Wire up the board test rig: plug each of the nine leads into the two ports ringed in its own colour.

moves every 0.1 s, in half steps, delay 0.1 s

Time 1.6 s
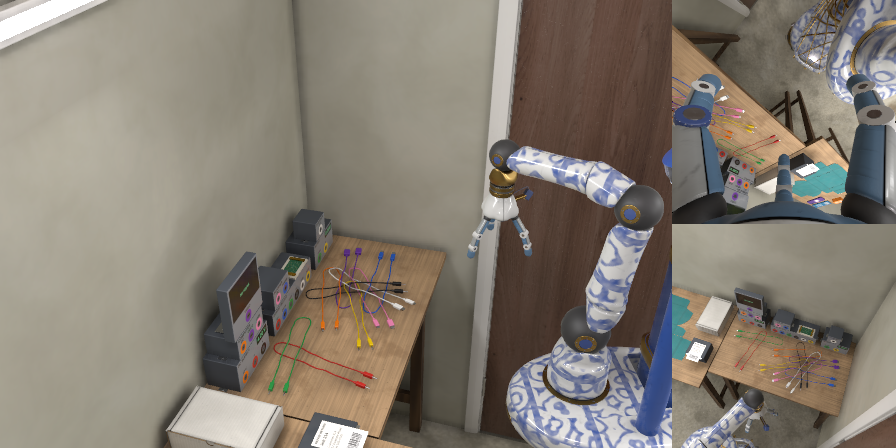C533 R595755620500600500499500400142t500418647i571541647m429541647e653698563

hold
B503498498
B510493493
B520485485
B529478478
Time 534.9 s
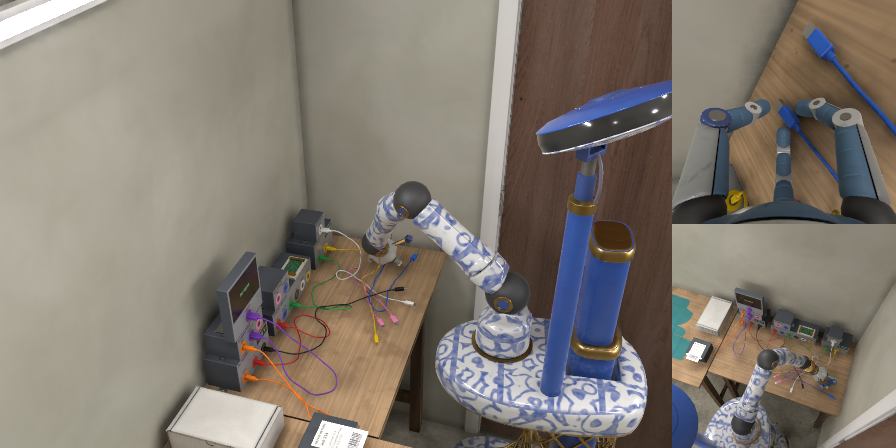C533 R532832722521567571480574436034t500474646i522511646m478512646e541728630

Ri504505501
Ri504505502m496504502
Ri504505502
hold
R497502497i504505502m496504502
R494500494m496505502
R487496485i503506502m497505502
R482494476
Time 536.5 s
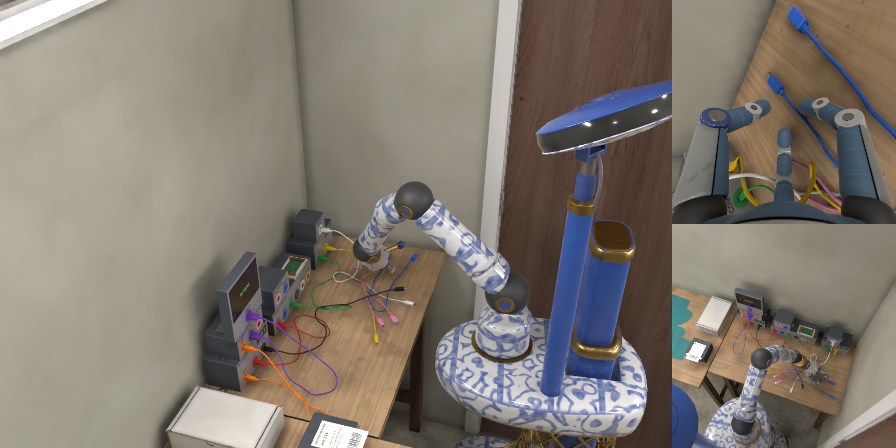C533 R525829709521567571480574436038t500474646i523514647m477514647e541724623

hold
R498500492t500497500i502501500m498501500
R493502485
R488502476
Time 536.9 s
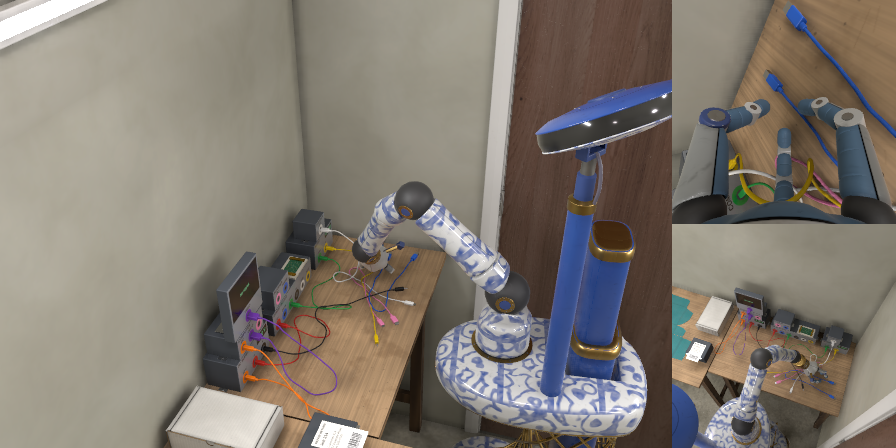C533 R524829708521567571480574436039t500472646i524514647m477514647e541724623

R486502469
R483500461m499500500
R485498459
R486498462
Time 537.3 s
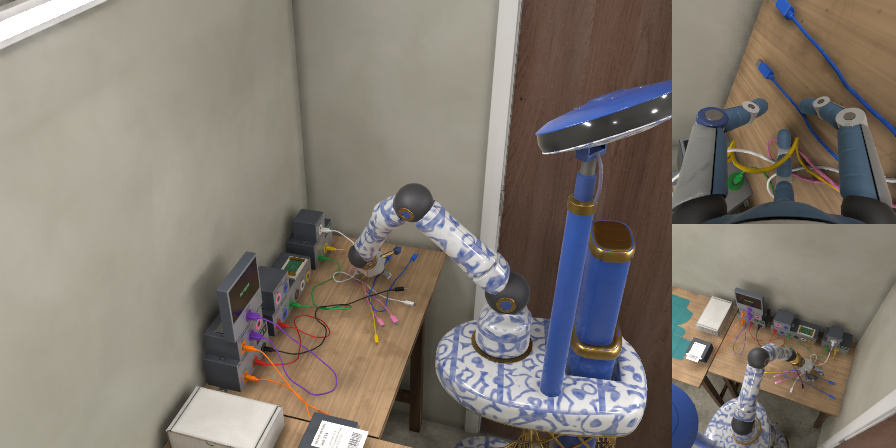C533 R521829701521567571480574436042t500471646i525514647m475514647e540723620

R489496466
R491496471
R495496477
R498498488
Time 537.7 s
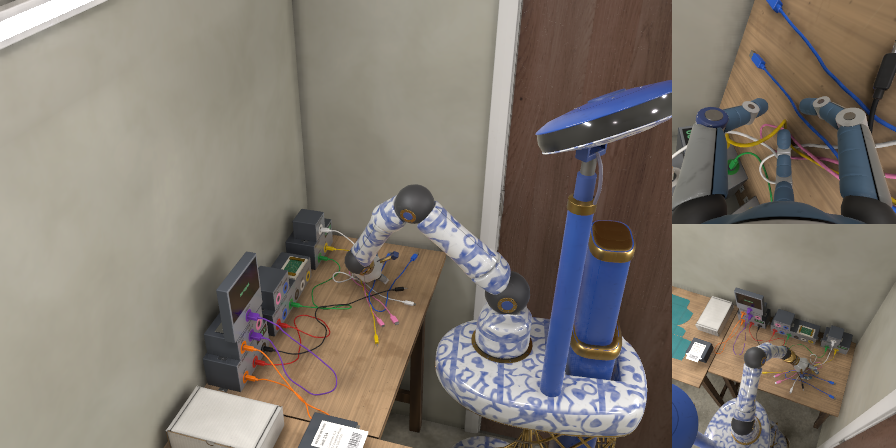C533 R519829695521567571480574436042t500471646i525514647m475514647e541722616

R499498496
hold
hold
hold
R513492496t500504500i495497500m504498500
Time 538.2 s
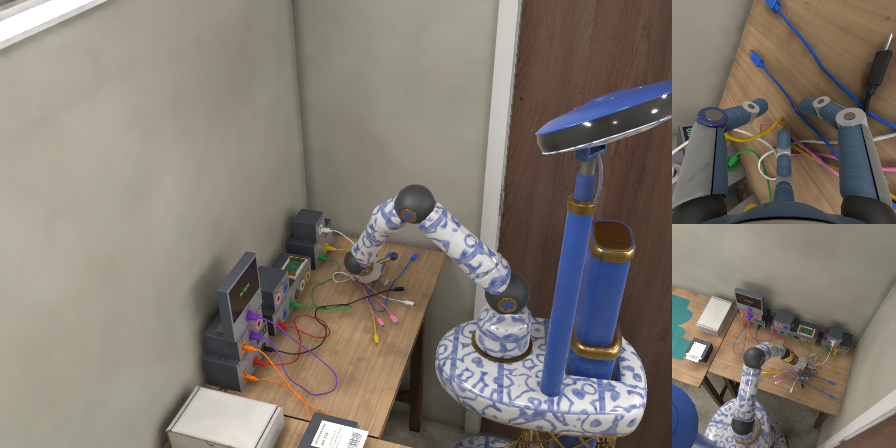C533 R518828693521567571480574436042t500471646i525514647m475514647e541722615

R527484493
R539478496t500504500m504498500
R543476503501502497500t500504500i496498500m504497500
R547478515t500504500
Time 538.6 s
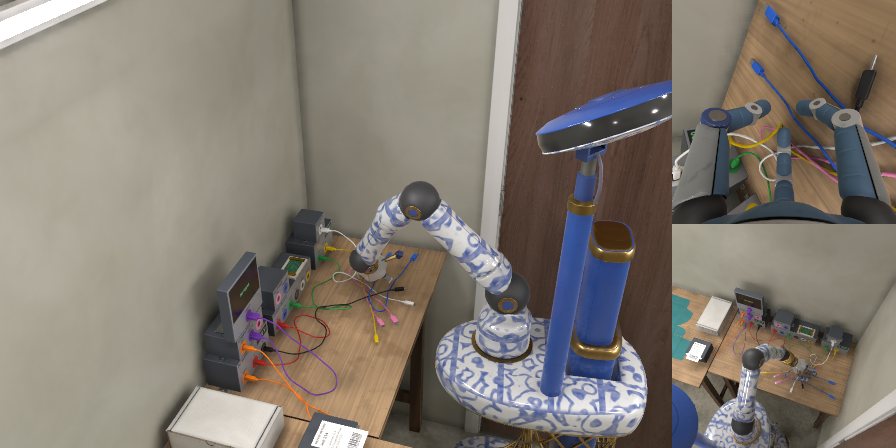C533 R523826692521567571480574436034t500474646i521512647m478513647e544718614

R546480527500502500500t500504499i494497498m505497498
R542484539t500501500i499500500m502499500
R537488549500502500500t500503499i495497498m505497498
R526496555t500508497i489494495m511494495
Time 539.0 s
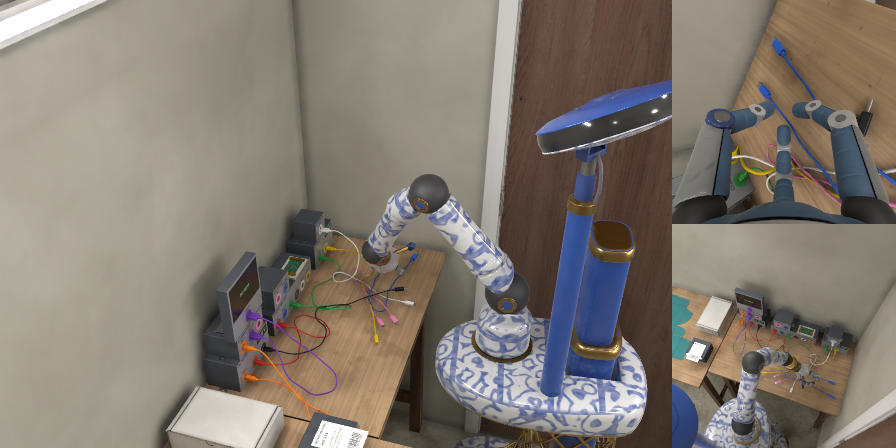C533 R533822697522567571480574436025t500479646i516510646m482510646e549714616

R519500559t500500501i502501501m499501501
R507506556
R499508551500502500500
R492512540
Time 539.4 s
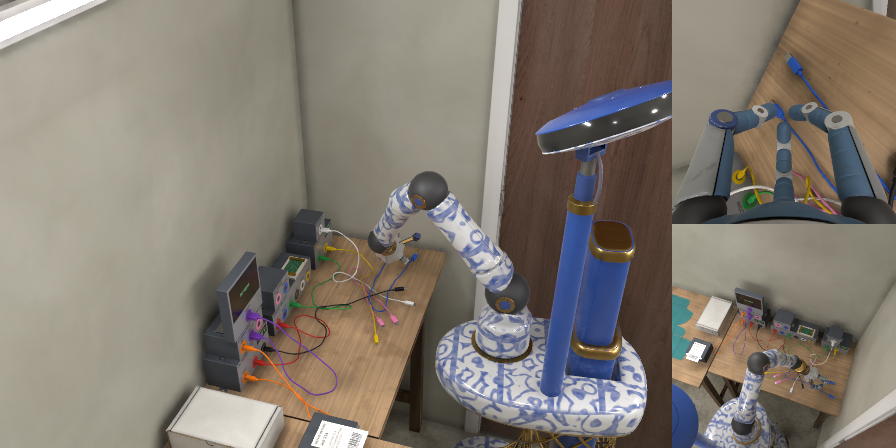C533 R537822709523567571480574436020t500481646i515509646m485509646e549716621

R490512528
R489510518
R488508510
R493504504
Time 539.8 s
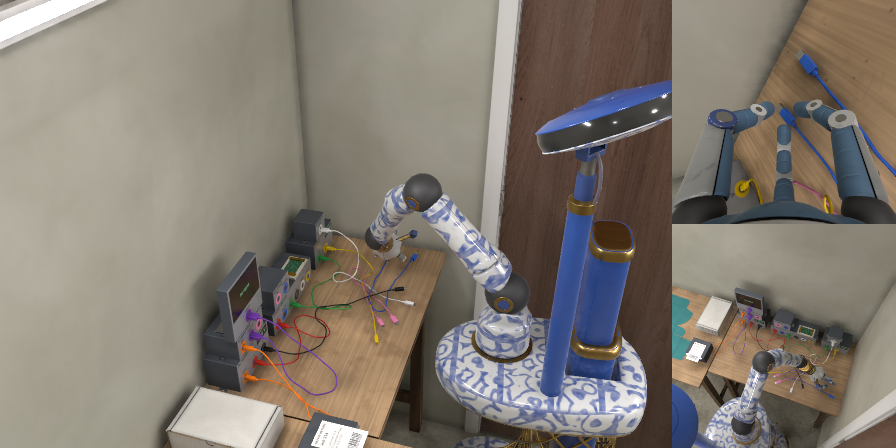C533 R535824716524567570479574436026t500479647i518511647m482510647e546720626

hold
R500500500
hold
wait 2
R494508508500502500500
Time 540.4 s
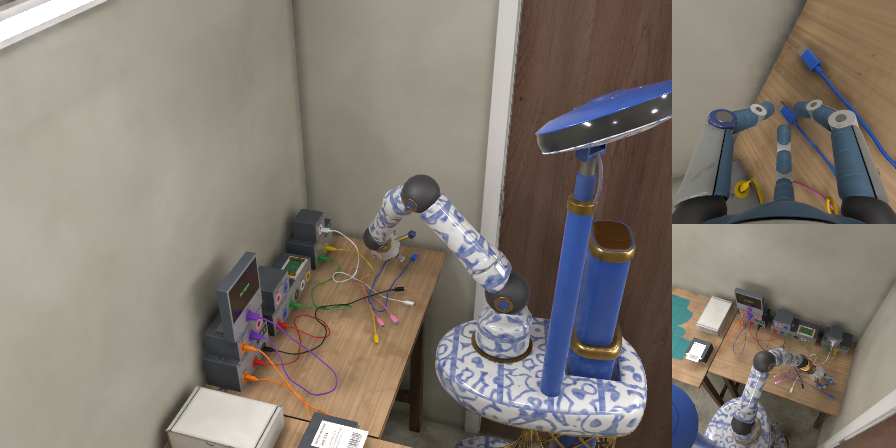C533 R534825716524567571479574436026t500479647i518511647m482510647e546721626

R488518516500504500500
R484524522500506500500
R486522521
R492522515
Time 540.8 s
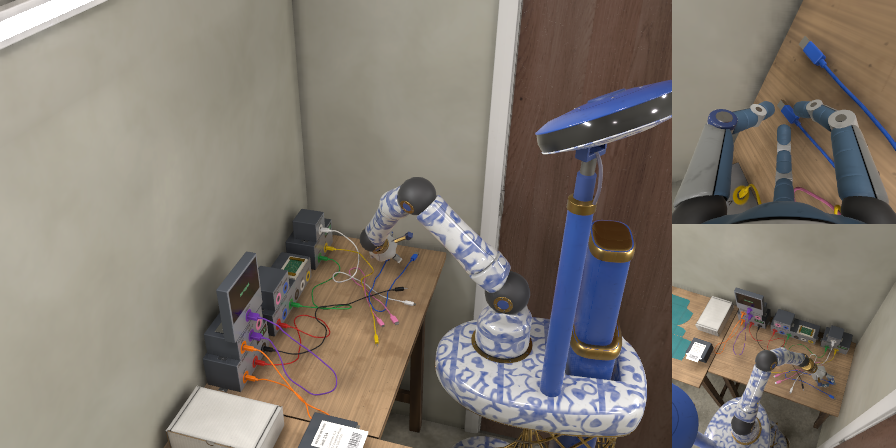C533 R532828719525567570478574437026t500479647i518511647m482510647e543725629

R499520509
R501518504
R501512502
hold
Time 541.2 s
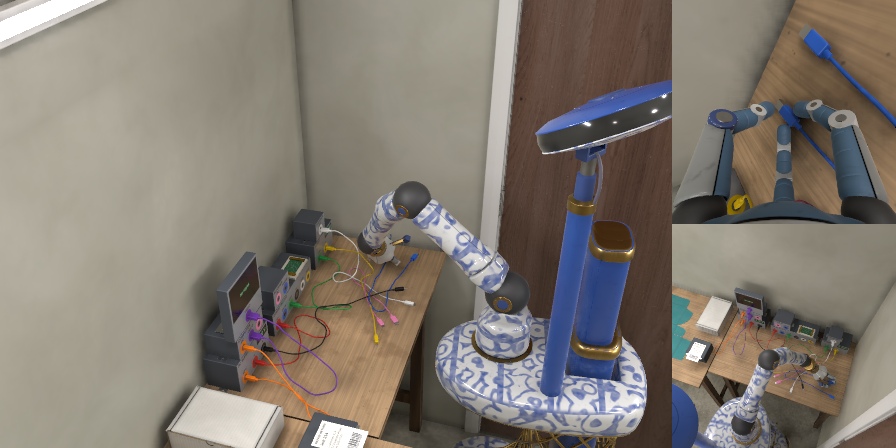C533 R531832721526567570477574437026t500479647i518511647m482510647e540728631

Ri500501500
hold
Ri500502500m499502500
Rt500503500i497500500m502500500
R500504500t500506500i496499500m504499500
R500506500
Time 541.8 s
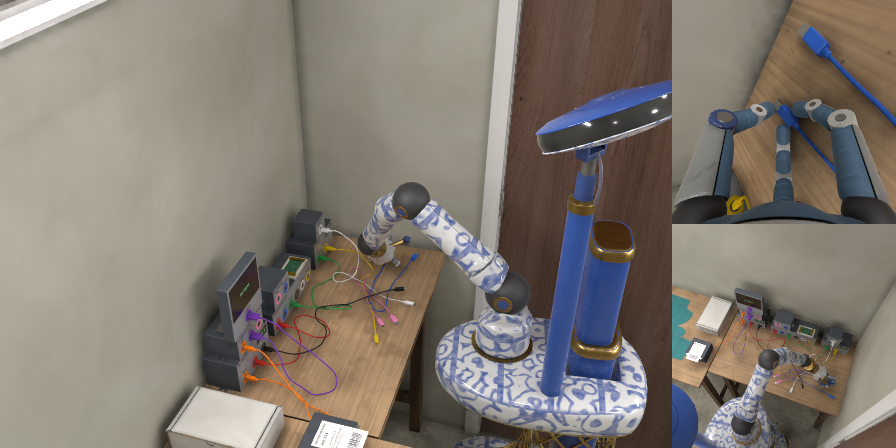C533 R531833721526567570477574437023t500480647i517509646m483509646e540729631

R500506500t500506500i496499501m504499501
R500506500t500506500i496499501m504499501
R500506500t500506500i496500501m504500501
R501508502t500506500i500503500m500503500
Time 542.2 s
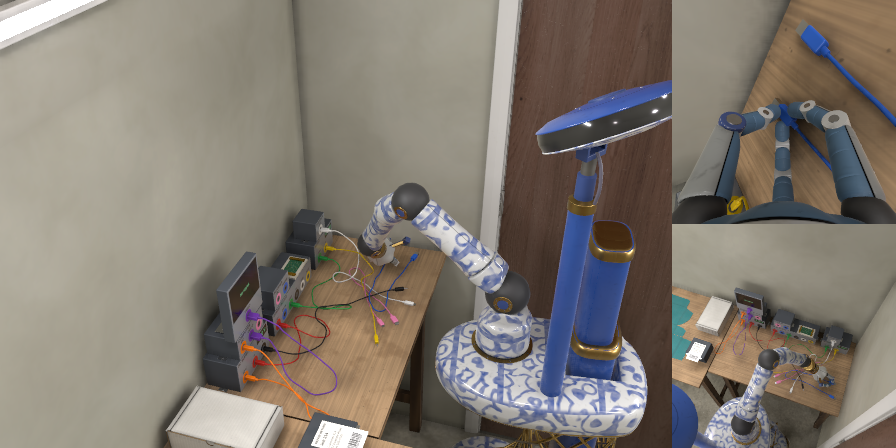C533 R531833721526567570477575437012t500488647i514505647m486505647e540729631

Rt500506500
Rt500503498i494500498m506500498
Rt500508494i486496494m514495494
Rt500505496i489497496m511497496
Rt500506497
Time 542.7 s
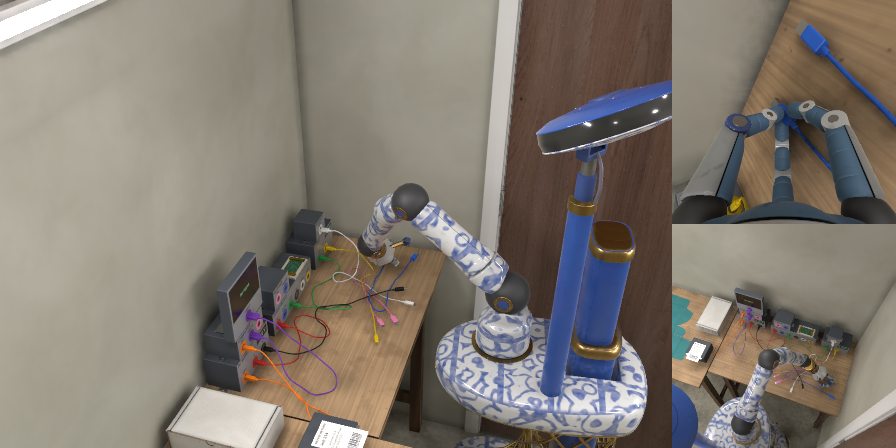C533 R531834721526567570477575437008t500491647i513504646m487504646e539730631

Rt500507497i489498496m511498496
Rt500508496i487497495m513497495
Rt500509496i486497494m514497494
R502498499t500510495i485496493m515496493
R502490499i484495492m516495492
R499482498t500509495i483494491m517494491
R499474496i481493489m519493489
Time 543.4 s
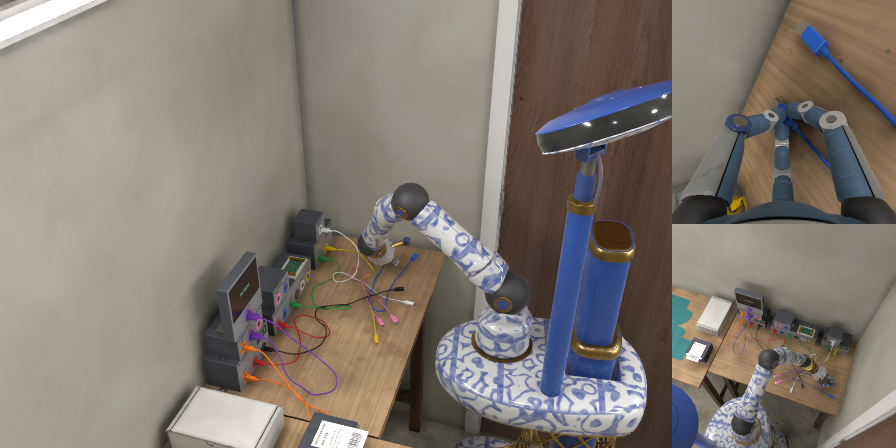C533 R531833721526567570477575437005t500494645i512504647m488504647e540729631

R498470494t500508495i480492488m520492488
R498470492i479492487m521492487
R498476492t500509495i478492486m522491486
R499482496i477491485m523491485
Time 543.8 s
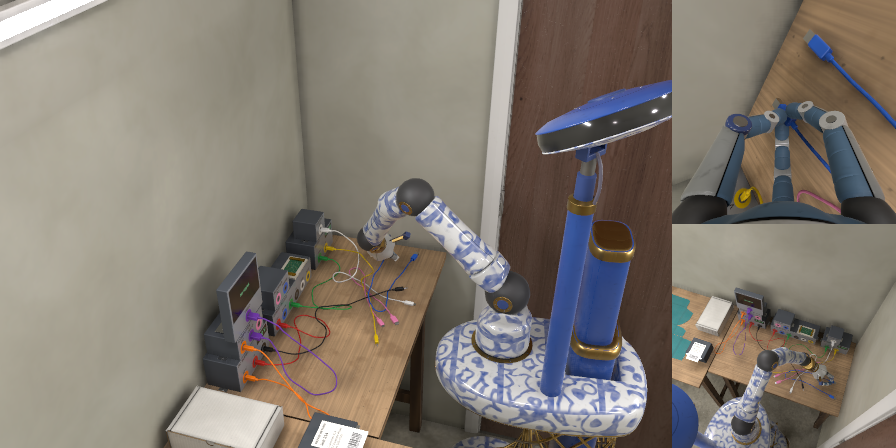C533 R531827720526567570477574437004t500495644i512504646m488504646e543725630

R499490498500502500500t500509495
R500494500m524491485
Rm524492485
hold
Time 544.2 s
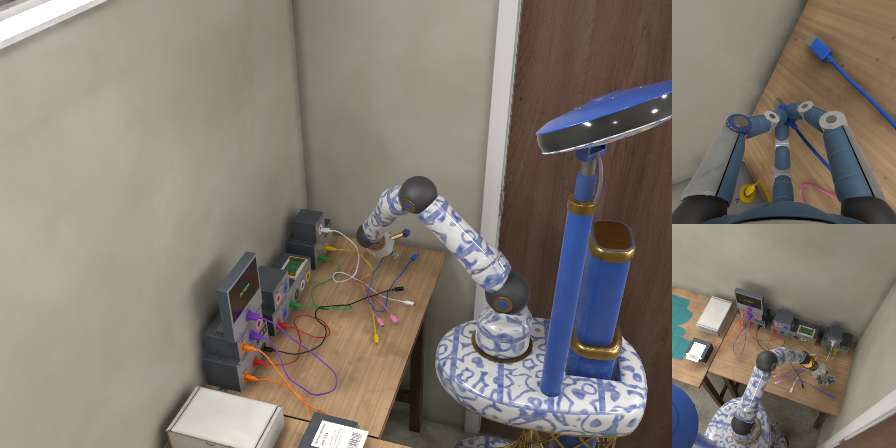C533 R531825719526567570477574437004t500495644i512504646m488504646e544723629

hold
R501482496500494500500i476492486m523492486
R501462491500486500500
R503436482499474498500
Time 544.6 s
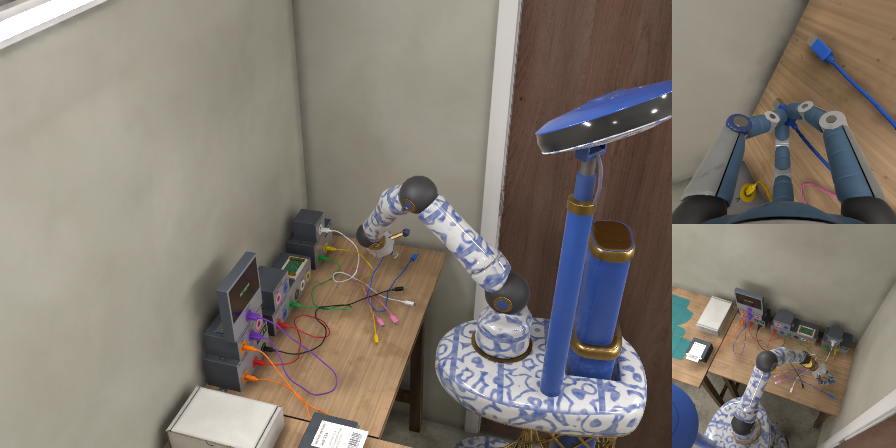C533 R531824719525567570478574437004t500496644i512504646m488504646e545722629

R500422473497462497500
R496410453497450497500t500508496i476493485m524493485
R490406436497444499500
R481410420498440501500
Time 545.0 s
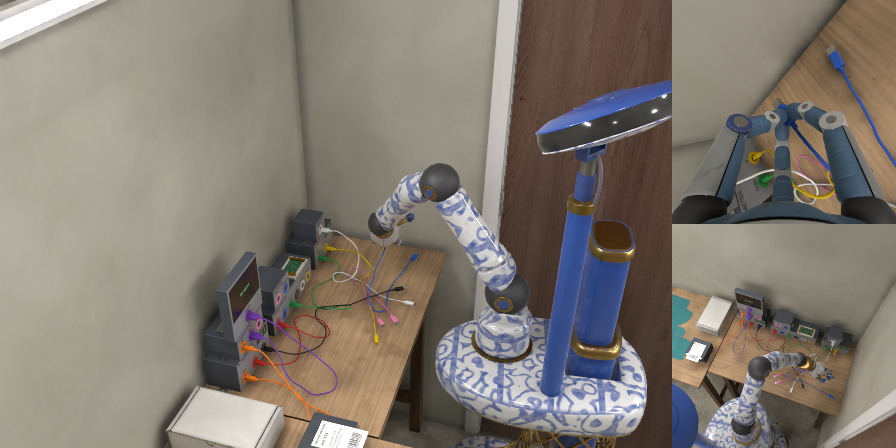C533 R530808714508568573496574432004t500496644i512504646m488504646e559709621

R472422412499440503500
R465432404499442503500
R460442401497444503500
R451456398497442503500
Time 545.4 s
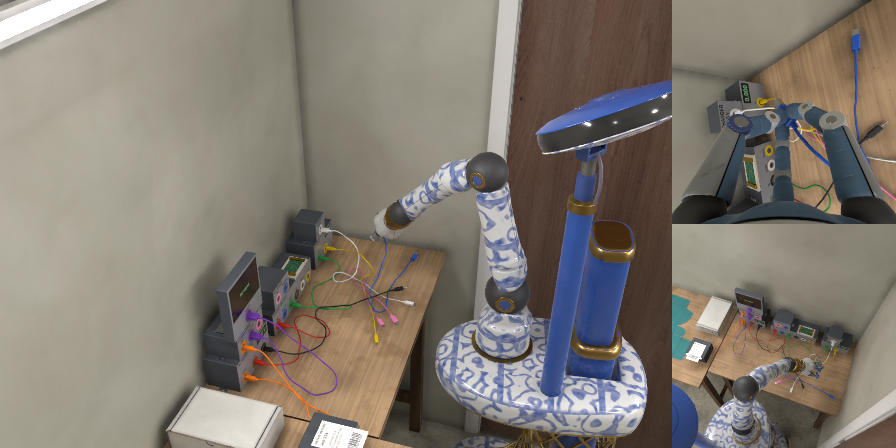C533 R524792696476568569523573436004t500496644i512504646m488504646e585698609

R443472401497442503500t500506496i476493485
R431492402497442503500
R427506408497444503500
R438518430496456501500i475494485m525494485
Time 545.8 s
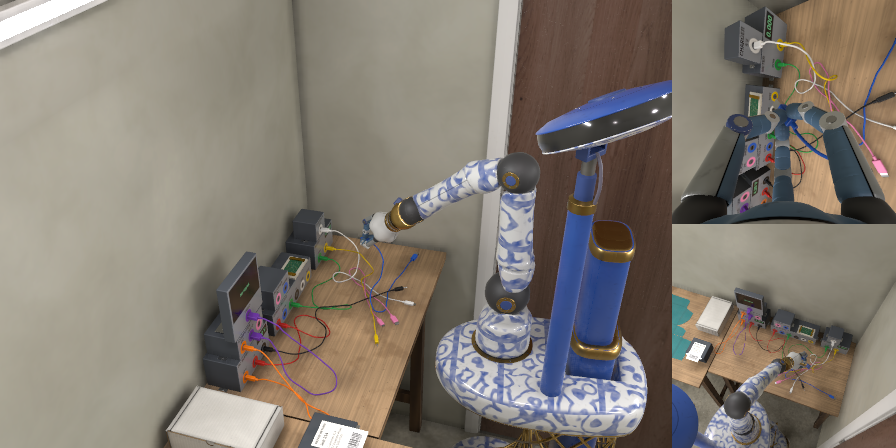C533 R511785674449568553546573450004t500496644i512504646m488504646e599697604

R451520452498470501500t500506497
R459522463498476501500
R461522464499478503500
R450532455499472503500
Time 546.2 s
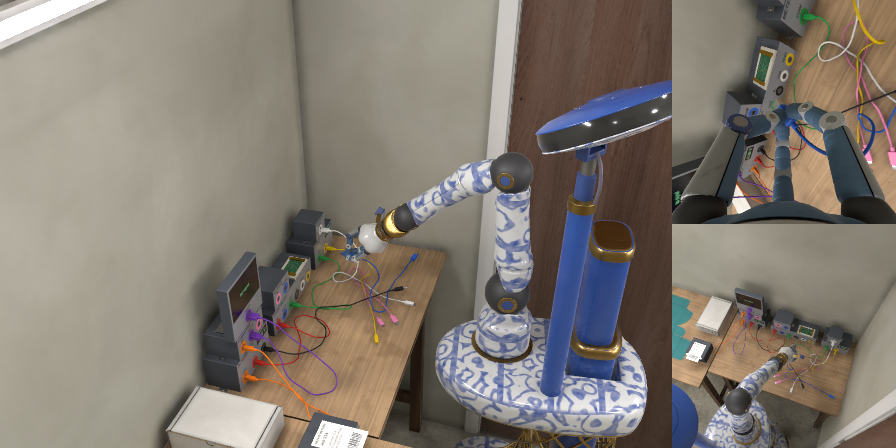C533 R500789662438569538557573462004t500496644i512504646m488504646e594697605

R432546444501466504500e437510526
R419560437501462504500t500505497e419518534
R415572439502464506500i474494484
R421586441502474508500m526494484
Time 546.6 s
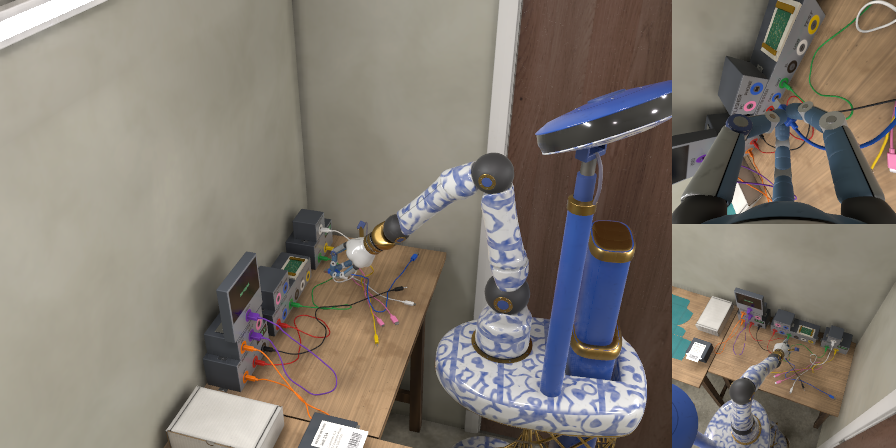C533 R487797652430568524563573475004t500496644i512504646m488504646e582699609

R434596458505488509500t500505498
R446598475505502509500e369560464
R458592492507514508500t500504498e377568436
R465572503507516508500e400566431
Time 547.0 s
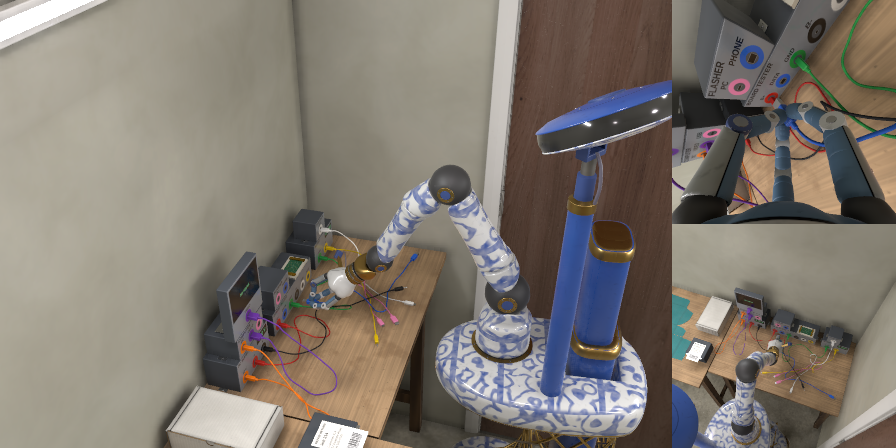C533 R472816643425564517562577484004t500495645i512504646m488505646e557708609

R469552508506514506500e426558444
R473534508e452544461
R481520506t500511493i478490486m521490486e471530474
R489510504500502500500
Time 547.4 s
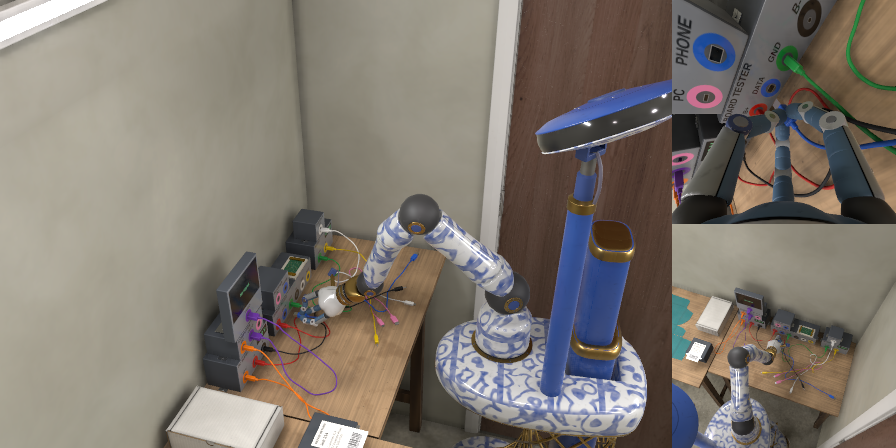C533 R466827644424560526557580482004t500495645i512504646m488505646e541720598

R492502502
Re494506489
hold
hold
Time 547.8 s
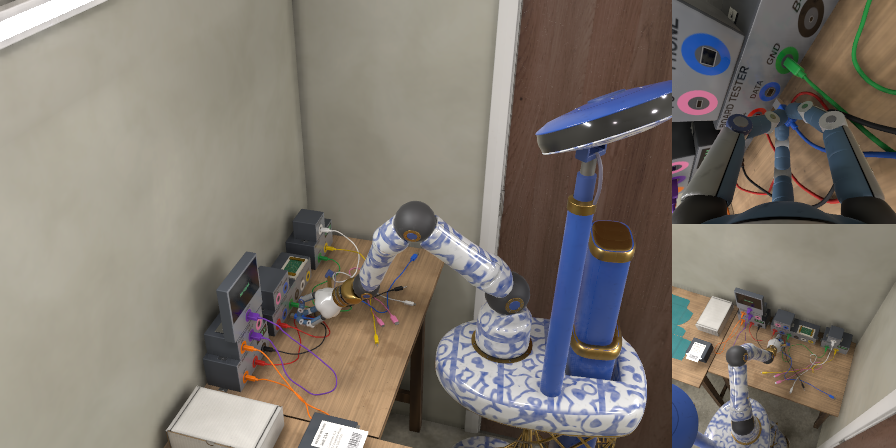C533 R463829645424560526557580482003t500496644i512504646m488504646e539722596

hold
R495502504501500502500
R489502506499500503500
R485500507497500503500
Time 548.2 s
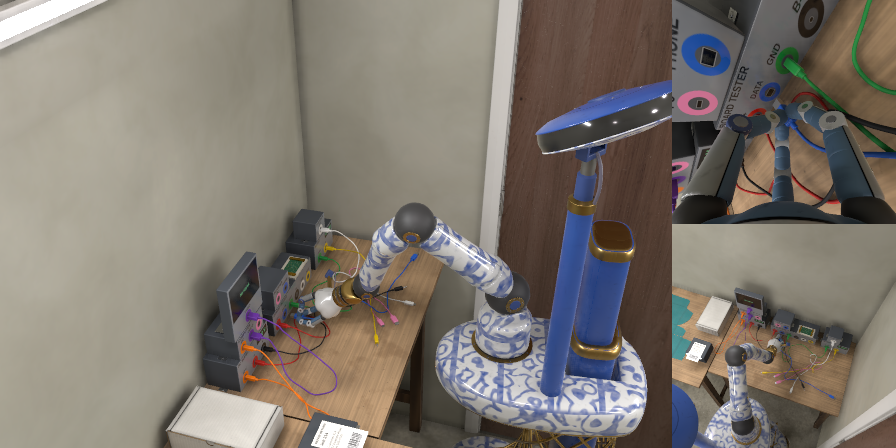C533 R463829645424560527557580482003t500496644i512504646m488504646e538723595

R485500505
R490500503499500503500
hold
hold
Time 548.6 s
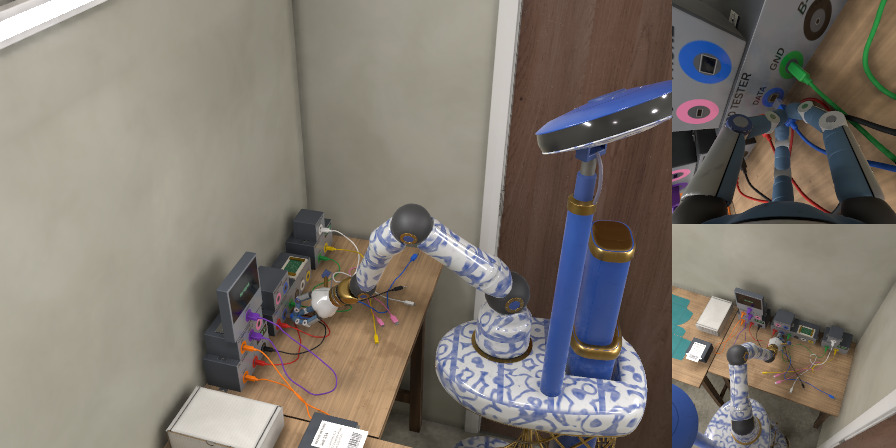C533 R460829646423559526555581481003t500496644i512504646m488504646e537724597

hold
hold
hold
hold
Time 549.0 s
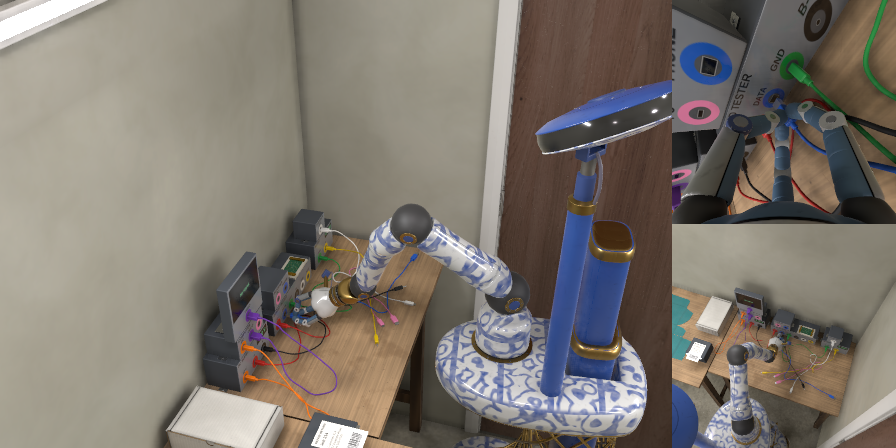C533 R460829646423558526555581480003t500496644i512504646m488504646e537724597

R498500501
R494500502
R494498502
R494498502
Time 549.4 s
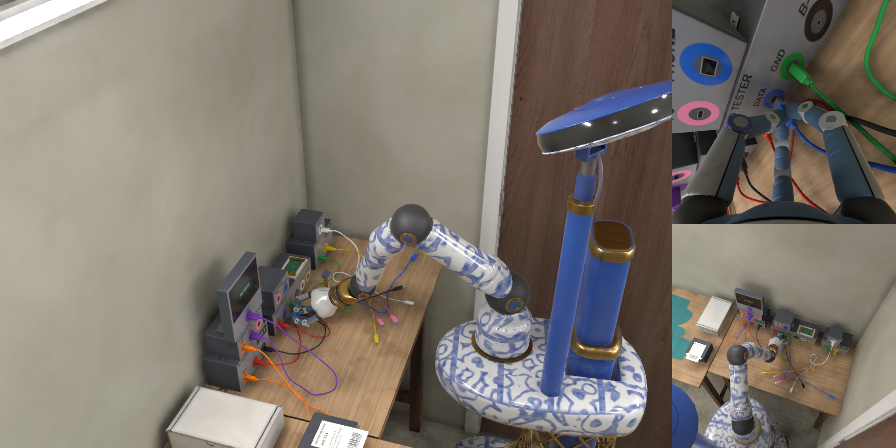C533 R459829646423558526555581480003t500496644i512504646m488504646e537724597

R494498502499500498500
R494500502
R494500502
R494500502
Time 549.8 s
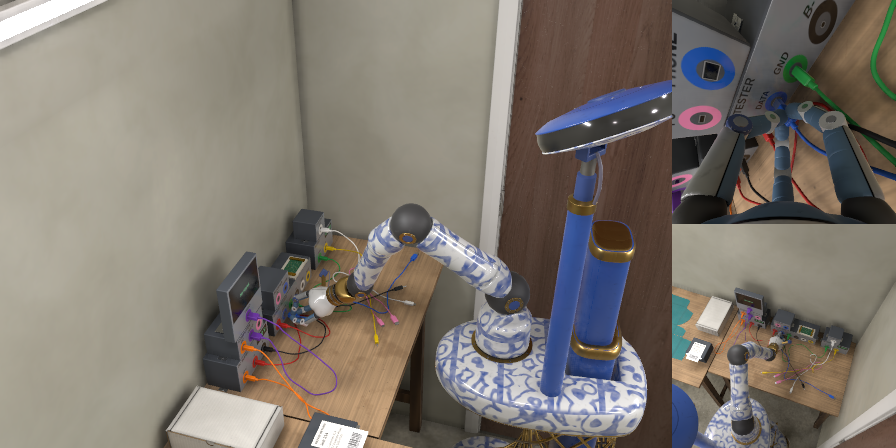C533 R458829646424559526556581480003t500496644i512504646m488504646e537724597

R492500502
hold
hold
R496500501
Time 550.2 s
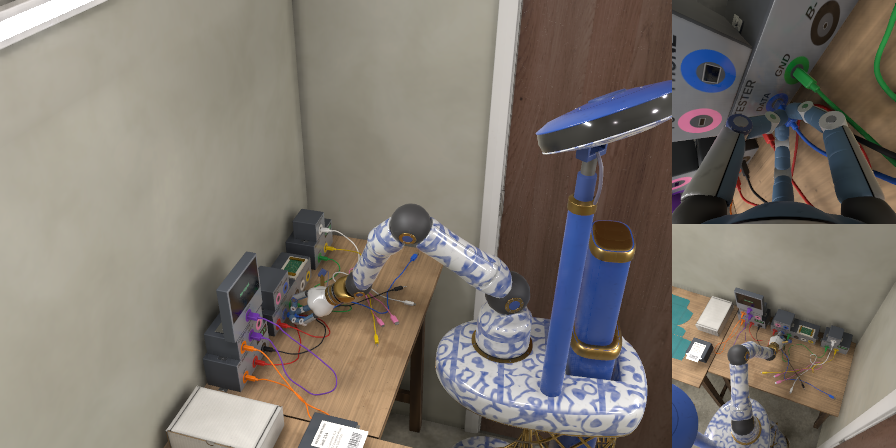C533 R458829647424559526556580480003t500497643i512504646m488504646e537725598

R494500502
hold
hold
R496500501
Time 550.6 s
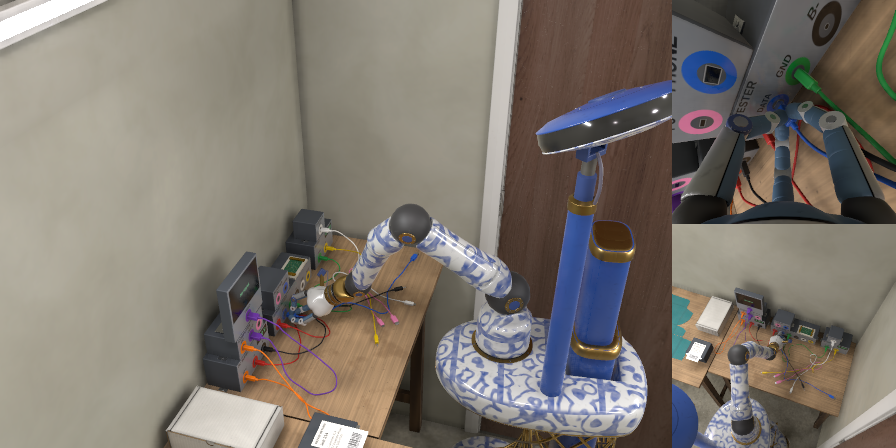C533 R457829647424559526556580480003t500497643i512504646m488504646e536725598

hold
hold
R494500502
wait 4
Rt500513492i474488482m526488482
R498500501t500514491i475488483m525488483
Rt500505497i491496495m509496495
Rt500499500i501500500m499500500
Rt500498500i501501500m499501500
Rt500497500i501501500m499501500
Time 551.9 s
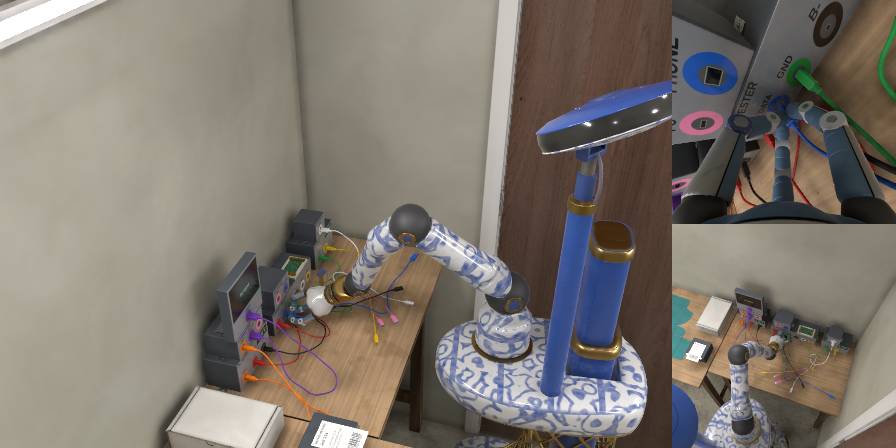C533 R457829647424559526556581480004t500497643i513504647m487505647e536725598

Rt500497501i501501500m499501500
Rt500491501i504503499m496503499
Rt500489502i505505500m494505500
Rt500489502i504505500m496505500
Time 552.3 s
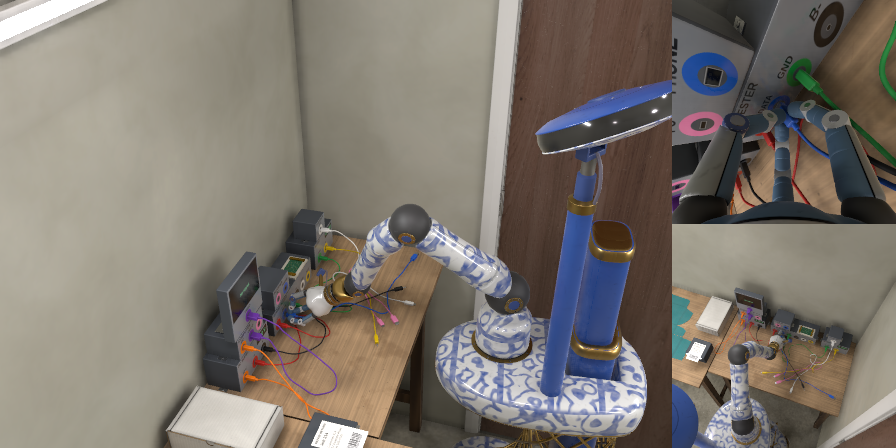C533 R457829647424559526556581480010t500493644i515506647m485506646e536725598

Rt500493502i501503501m499502501
Ri499501500
Rt500498501m502500500
R502500499501500502500
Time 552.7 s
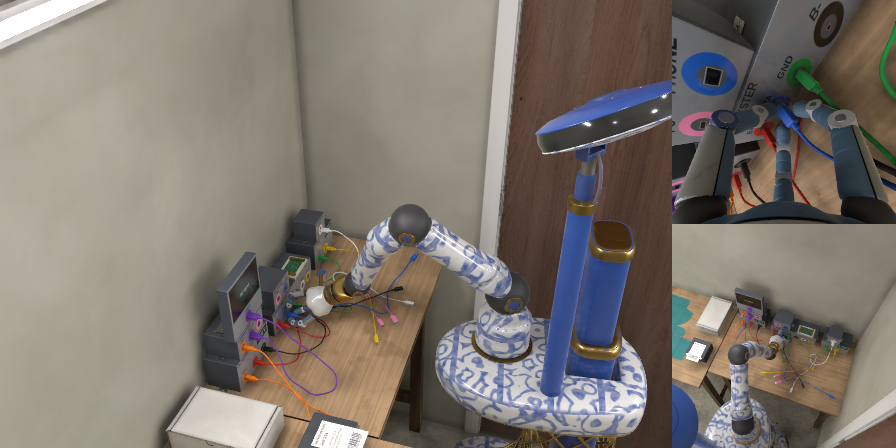C533 R457829647424559526556581480024t500482646i518510647m482510647e536725598

R508504498502500508500
R513506496504500511500
R515506495505500515500
R515506495505502515500
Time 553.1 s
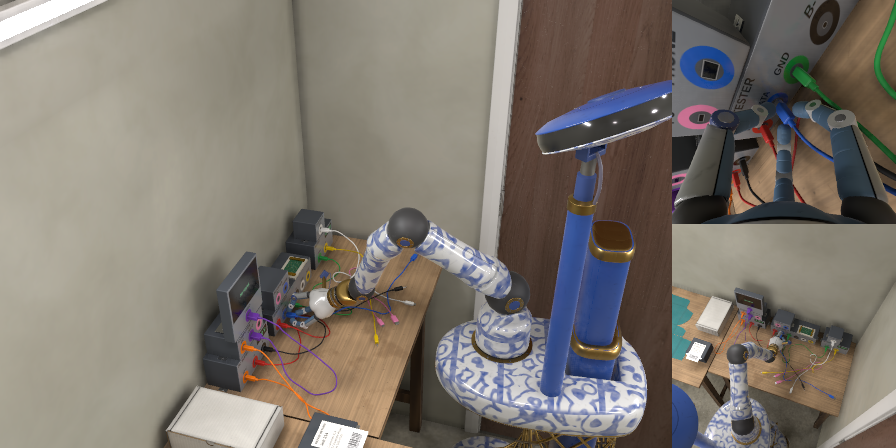C533 R458830646420554526551584482023t500481647i517510647m483510647e535726596

R515508495505502515500i499500500
R516508497505500515500t500503500i497499500m502498500
R516508497505500517500t500504499i495498498m505497498
R513506496507500515500t500515493i482490490m518489490
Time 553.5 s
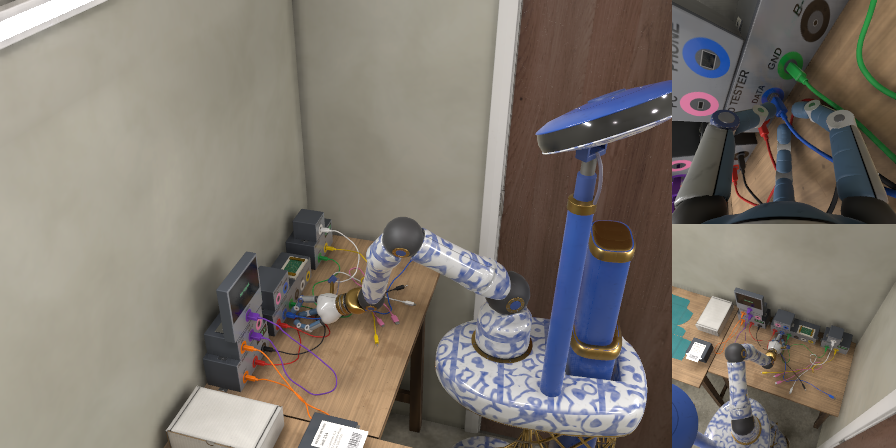C533 R461831646415544529542590485021t500482647i516509647m484509647e532731593

R509504495505500509500t500501500i498499500m502499500
R504500499t500511495i487493493m513493493
Rt500495503i505504504m495504504
Rt500504499i495498498m505497498
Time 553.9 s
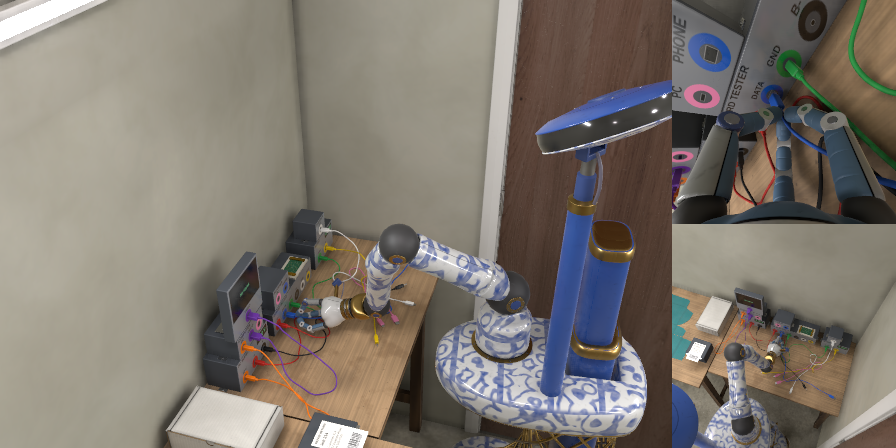C533 R463831645413539530537592487002t500490644i508504643m492504643e529734591

Rt500515492i481490487m519490487
Rt500527481i468482470m532481470
Rt500529478i467481466m534481465
Ri467482467m534482466
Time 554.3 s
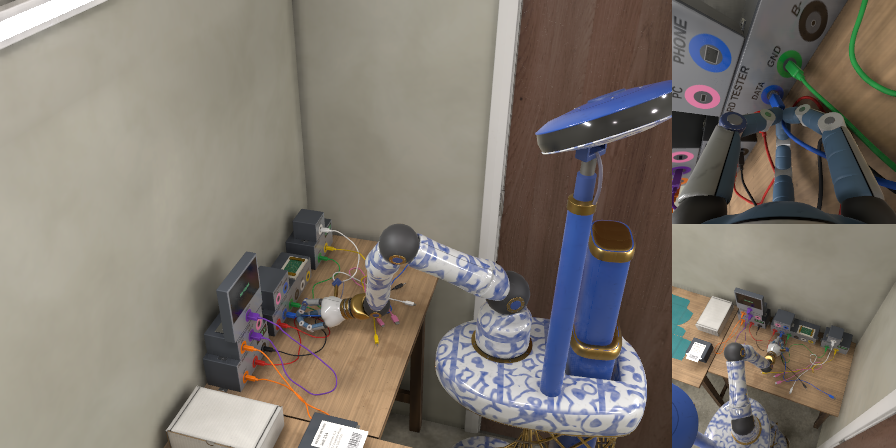C533 R462831645413539530537592487000t500492644i506502643m493502643e529734591

Ri468483468
hold
hold
hold
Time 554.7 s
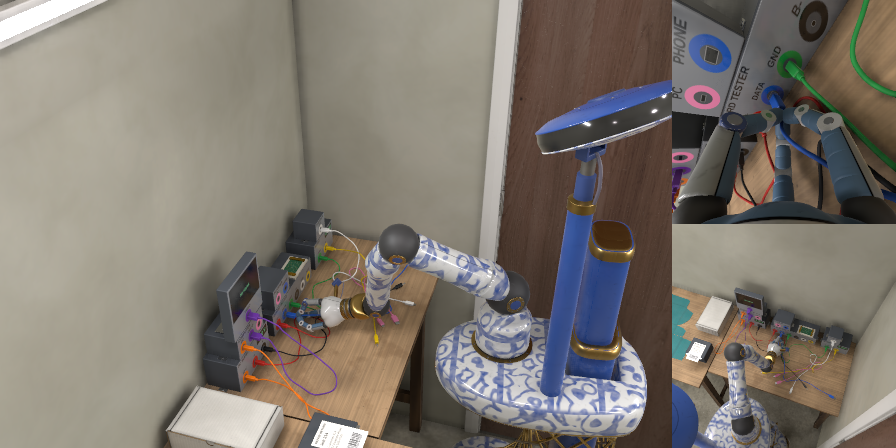C533 R462831645413539530537592487000t500492643i506502642m494502643e529734591

R500498500
R498496501
R494496502
R490498503m533482467
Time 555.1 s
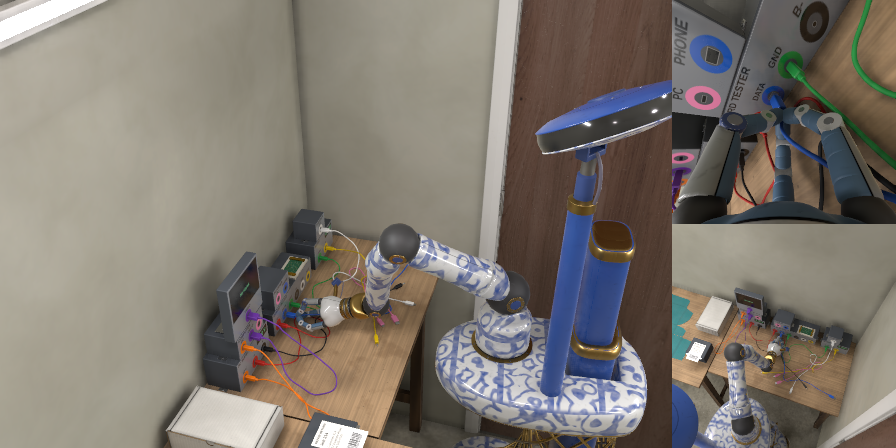C533 R462831645413539530537592487000t500492643i506502642m494502643e530734592

R487498504
R483498505
R479498507t500526481i468483469m533483468
R478498509
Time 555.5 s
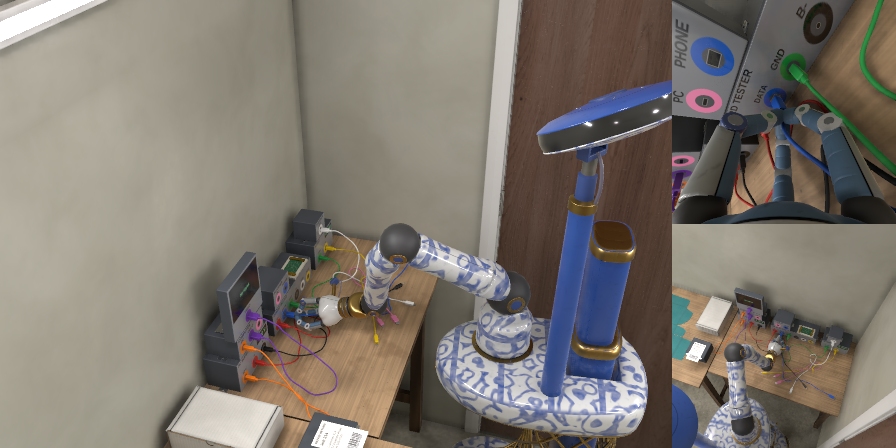C533 R461831646413539530537592487000t500493642i506502642m494502642e530734592

R475498508
R475496508t500525481
hold
hold
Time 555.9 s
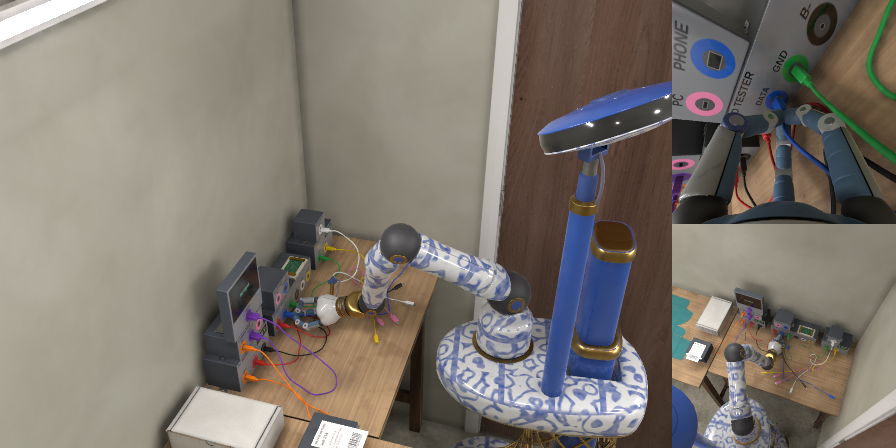C533 R460830646413540530537592487000t500495642i506503642m494503642e529734592

hold
hold
hold
hold
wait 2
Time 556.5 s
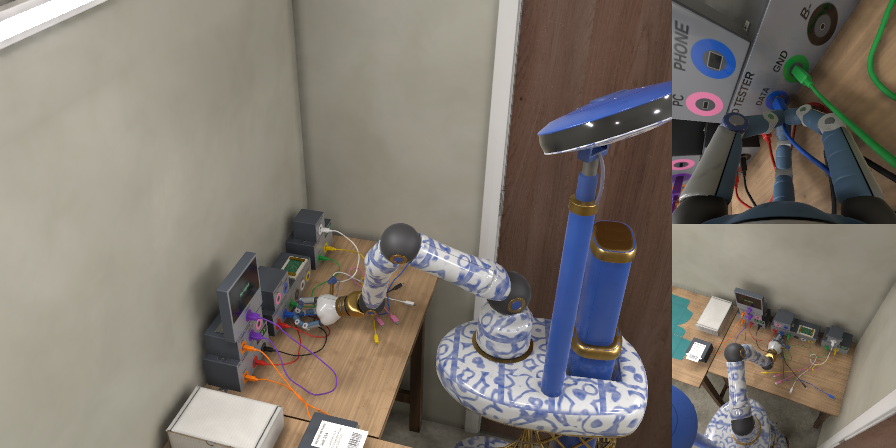C533 R460830646413540530538592487000t500495642i506503642m494503642e529734592

hold
hold
hold
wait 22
R483498507
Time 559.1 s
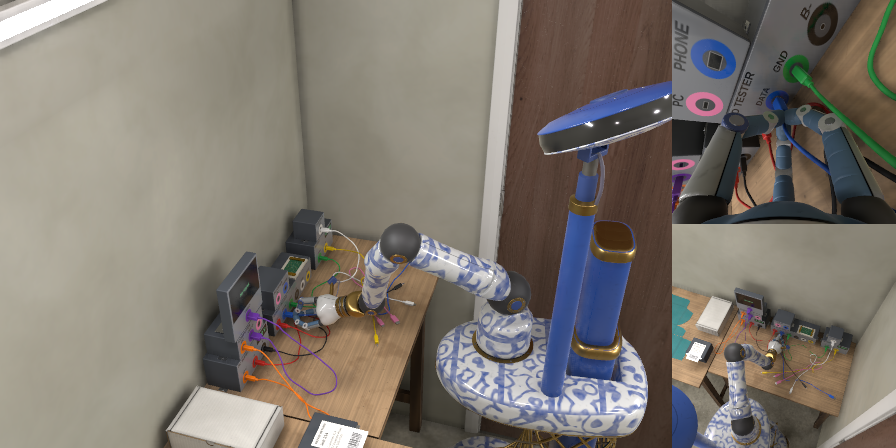C533 R459830646413540530538592487000t500495642i506504642m494503642e529734592

R489498506t500518487i474485478m527485477
R491498505t500503497i491494494m510495494
R493498504t500489503i507504503m493505503
R495498504t500486505i511507505m490507505
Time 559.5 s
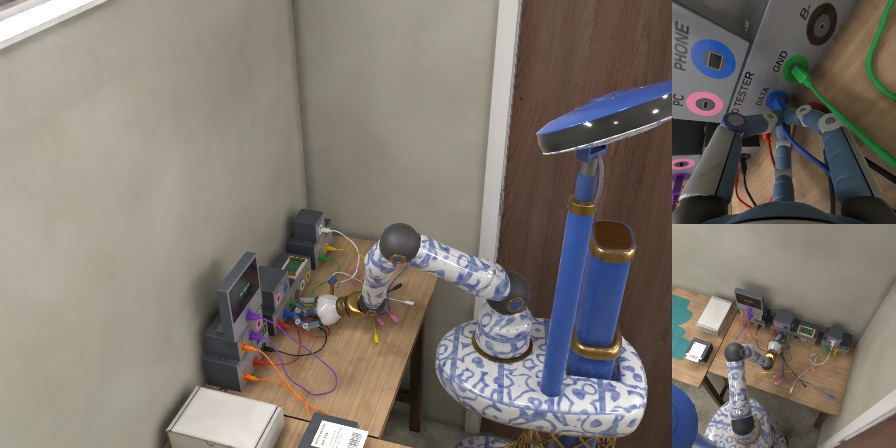C533 R460830646413540530537592487000t500493643i506503642m493503642e530734592

R496496501t500487504i512508506m488508506
R500486494t500493502m487507506
R504476486t500499500i503501501m493503502
R510466480m499500500
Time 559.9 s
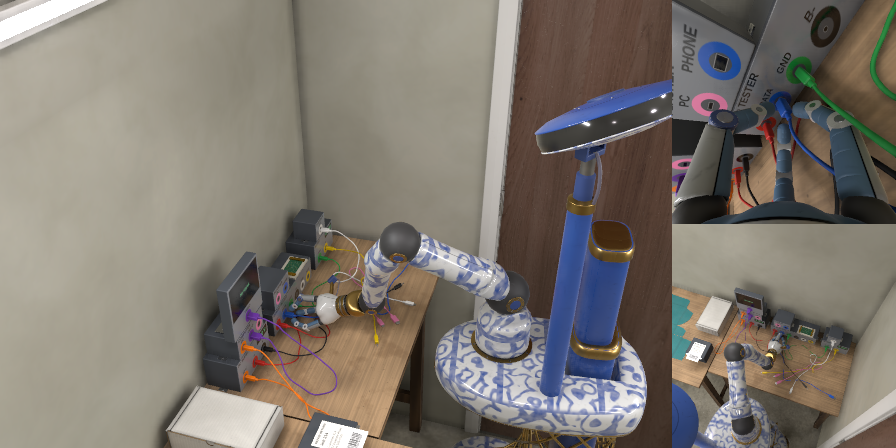C533 R460828645413539530537592487026t500479647i518511647m482511648e530733592

R510464478i499499499m502498499
R514454483
R520448490498502501500e543458482
R526452496491508497500e548454487
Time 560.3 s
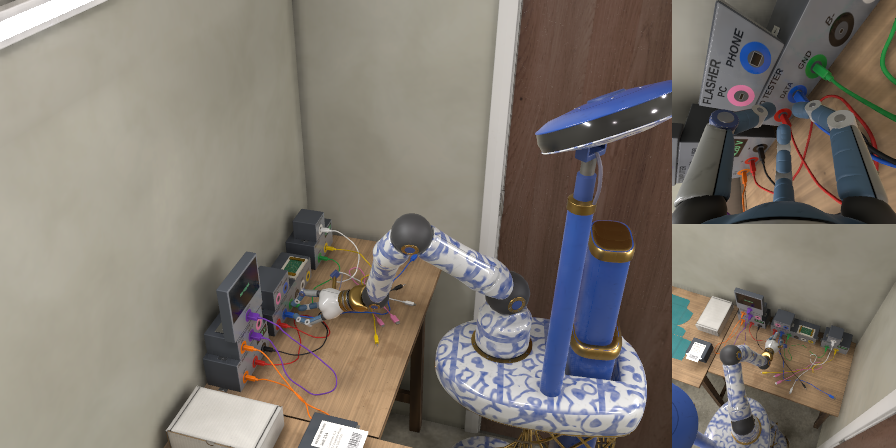C533 R462820641413539530537592487023t500481647i517510646m482510647e537726589

R529464499481516491500m501500500
R535468510467526488500
R538470520455532485500
R541472529453536485500
